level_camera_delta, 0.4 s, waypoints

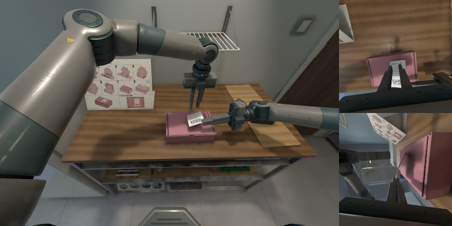R 160 465 374, -98 17 -11, 19 96 -18, 0. L 120 444 462, -1 100 0, 100 1 4, 22. Base. Head 0 47. Camera 605, 0 73 68, 100 0 0

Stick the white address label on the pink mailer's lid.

R499520495500504500500 L498521501 B500500500
